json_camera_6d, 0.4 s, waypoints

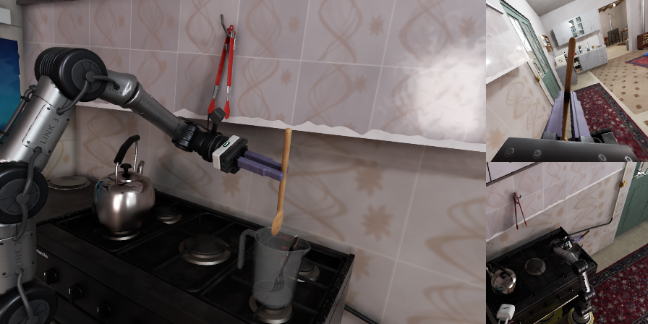R 73 20 623, 85 33 -42, -53 54 -65, 11. Camera 507, 11 -97 -22
{"arm": {"position": [0.073, 0.020, 0.623], "rotation": [-0.012, -0.776, -0.630, -0.531, 0.539, -0.654], "gripper": 0.011}}

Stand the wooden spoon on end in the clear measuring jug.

{"arm": {"position": [0.068, 0.091, 0.640], "rotation": [0.007, -0.774, -0.634, -0.512, 0.542, -0.667], "gripper": 0.000}}
